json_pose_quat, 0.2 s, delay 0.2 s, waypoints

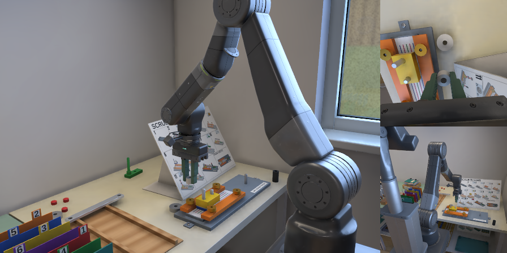R 501 -110 90, 1 0 -100, 100 -5 1, 23. Base. Camera -115 690 508, 59 -77 -24, -80 -61 -1
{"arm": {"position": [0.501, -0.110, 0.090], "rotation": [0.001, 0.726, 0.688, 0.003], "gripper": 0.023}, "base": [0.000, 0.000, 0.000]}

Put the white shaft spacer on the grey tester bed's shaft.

{"arm": {"position": [0.459, -0.204, 0.090], "rotation": [0.002, 0.743, 0.669, 0.001], "gripper": 0.000}, "base": [0.000, -0.001, 0.001]}
